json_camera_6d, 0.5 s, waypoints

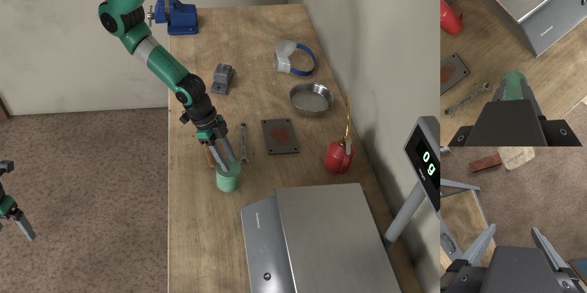R -495 204 975, 0 66 75, -97 -20 17, 80. L 24 44 1120, 41 76 51, -50 65 -57, 30. Base. Camera 971, 0 -66 -75
{"right": {"position": [-0.495, 0.204, 0.975], "rotation": [-0.260, 0.727, -0.636, -0.966, -0.196, 0.171], "gripper": 0.080}, "left": {"position": [0.024, 0.044, 1.120], "rotation": [0.767, 0.022, -0.641, -0.497, 0.652, -0.572], "gripper": 0.030}, "base": [0.000, 0.000, 0.000]}

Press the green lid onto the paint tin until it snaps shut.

{"right": {"position": [-0.495, 0.204, 0.975], "rotation": [-0.260, 0.727, -0.636, -0.966, -0.196, 0.171], "gripper": 0.080}, "left": {"position": [0.024, 0.052, 1.130], "rotation": [0.767, 0.023, -0.641, -0.497, 0.653, -0.572], "gripper": 0.030}, "base": [0.000, 0.000, 0.000]}
